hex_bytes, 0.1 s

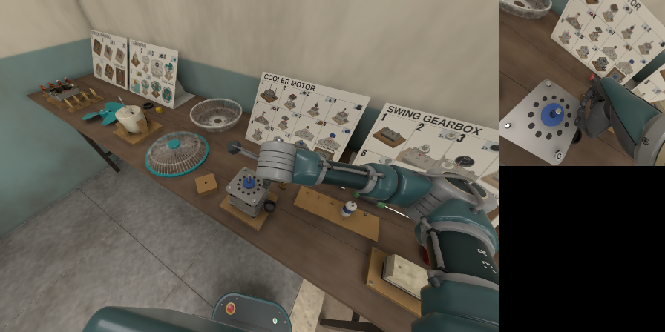R 58 449 317, -13 99 -2, 43 8 90, 0, tips 18 36 106, 19 55 107, 6 45 63, -10 43 56, -22 42 51. Base. Camera 563, 0 76 65, 100 0 0

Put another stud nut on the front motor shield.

8037F97FD80580B838FE9800800800800800800800800800800800800800800800800800800
